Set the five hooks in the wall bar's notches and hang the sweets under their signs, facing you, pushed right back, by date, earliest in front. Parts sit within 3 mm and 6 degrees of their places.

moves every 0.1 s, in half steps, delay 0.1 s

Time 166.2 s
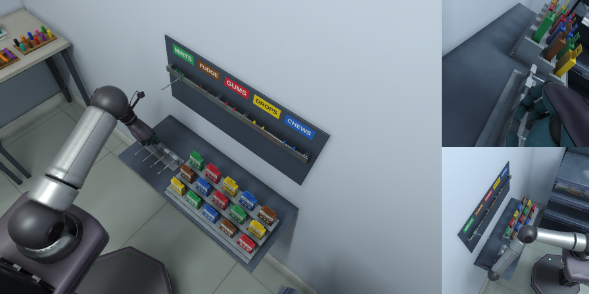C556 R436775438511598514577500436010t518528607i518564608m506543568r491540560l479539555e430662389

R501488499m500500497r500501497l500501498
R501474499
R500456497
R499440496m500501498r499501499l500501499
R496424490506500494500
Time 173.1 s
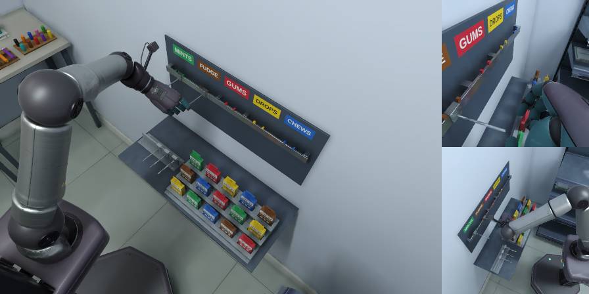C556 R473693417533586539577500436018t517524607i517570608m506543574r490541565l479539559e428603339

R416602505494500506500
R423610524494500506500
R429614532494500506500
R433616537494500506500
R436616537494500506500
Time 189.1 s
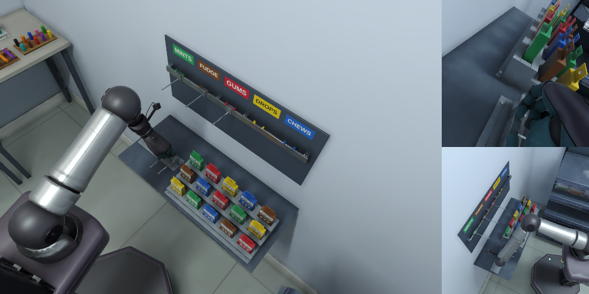C556 R454775423511598513577500436011t517528606i518565607m506544574r490540566l479539560e441654381

Rt500498500i499500500
Rt500500499i500498499m500500499r500500499l500500499
Rt500503498i501497498m500500497r500500497l500500497
Rt500507498i501493497
Rm500500497r500500497
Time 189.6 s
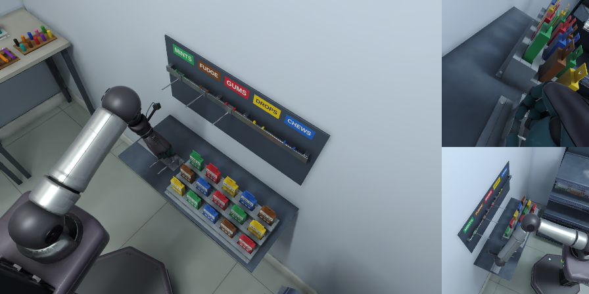C556 R454775423511598513577500436011t517528606i518564608m506544573r490540565l479539559e441654381

Rt500506498m500500497r500500497l501501498
Rm500500497l501501498
Rm500500497r500500497l501501498
Rm500500497r500500497l500500498
hold
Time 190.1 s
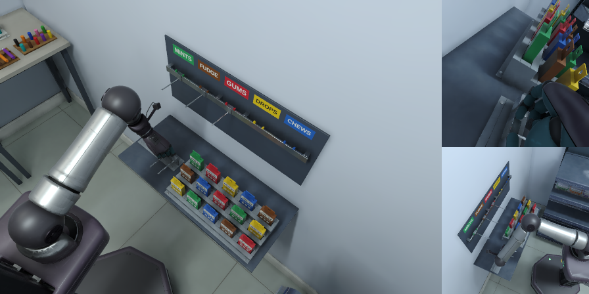C556 R454775423511598513577500436010t517528607i518564608m506544568r490540561l479540555e441654381

R500492497m500500497r500501497l500500498
R500480497
R500462497
R499448499m500501498r500501499l500501498
R496430496506500497500
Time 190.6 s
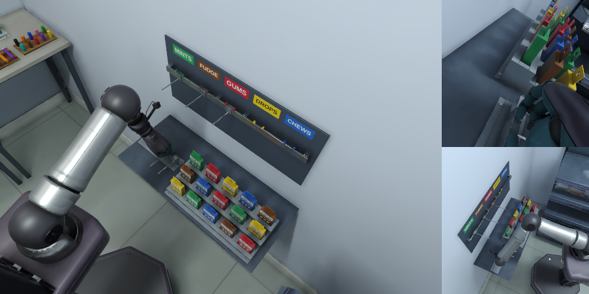C556 R454773423511598513577500436010t517528607i518564608m506544564r490541557l479540552e441652381

R490416487512500492500
R488396481520500483500r499501499
R484380474526500478500
R488370470529500475500
R499366465529500475500
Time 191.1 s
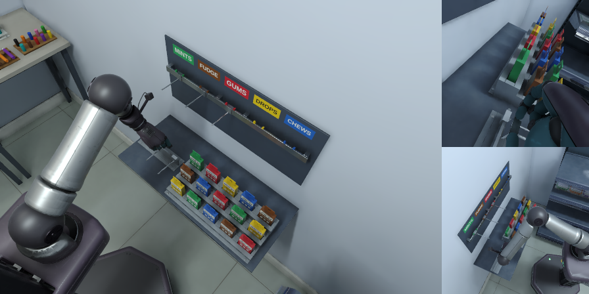C556 R452754421518596523577500436011t517528607i518564608m506545563r490542556l478541551e438636374

R521372455525500479500
R546382447519502485500
R572398442510502490500
R592414440
R603426437501500499500
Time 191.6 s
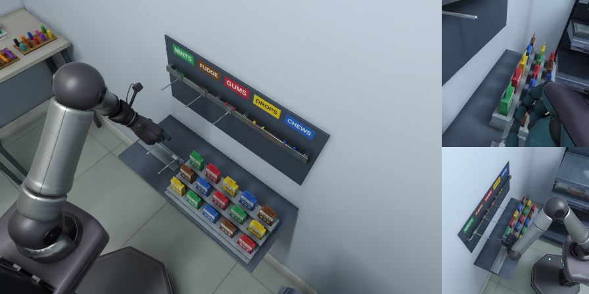C556 R458728413531587538577500436011t517528607i518564608m506545563r490542556l478541551e432615358

R609432435
R610434433
R610434433
R610434436
R610434436
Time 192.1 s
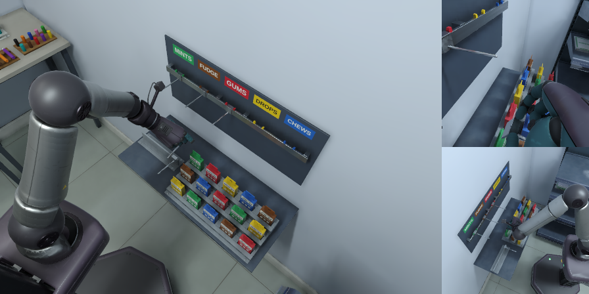C556 R480714400531587538577500436011t517528607i518564608m506545563r490542556l478541551e432605339

R610434436500500497500
R610434433
R612436437
R616436447e512496458
R619440472
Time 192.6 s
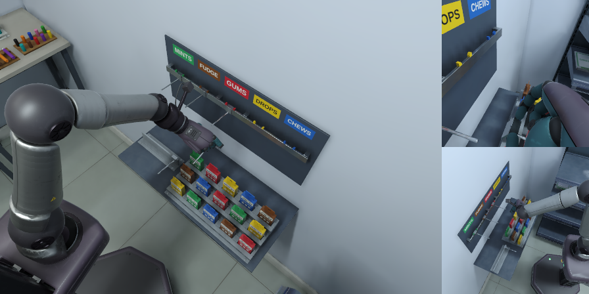C556 R504701388532587538577500436011t517528607i518564608m506545563r490542556l478541551e430600327

R623446499
R618456534
R608468560
R586480570
R561488561
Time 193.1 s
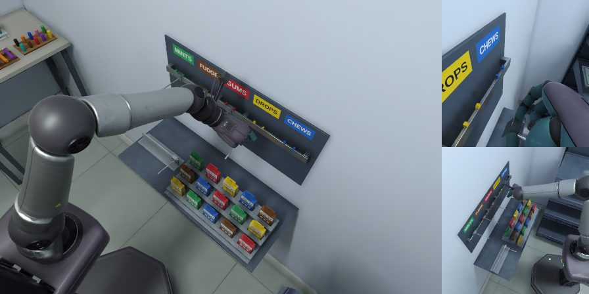C556 R529690389532587538577500436011t517528607i518564608m506545563r490542556l478541551e440604326

R537492539
hold
hold
R499498501
hold
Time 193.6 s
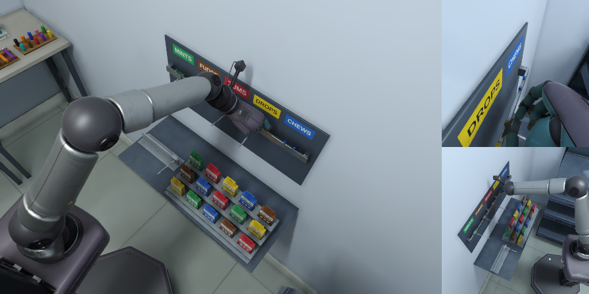C556 R537689398532587538577500436011t517528607i518564608m506545563r490542556l478541551e447610330

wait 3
R497498497
hold
hold
R499506499
R500514503
R501520504
R504516507
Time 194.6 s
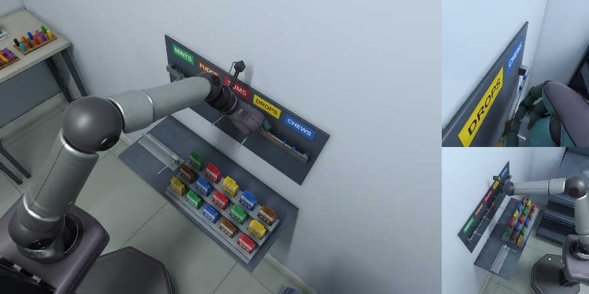C556 R537690398532587538577500436011t517528607i518564608m506545563r490542556l478541551e447610331

R507508507
R510504510
R510506510
R507510510t500506496i501494498r500501500
R503514506
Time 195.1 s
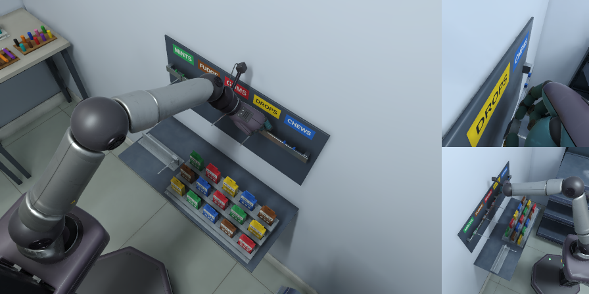C556 R539692400532587538577500436011t517528607i518564608m506545563r490542556l478541551e450613333

R500516503
hold
hold
R499500499
hold
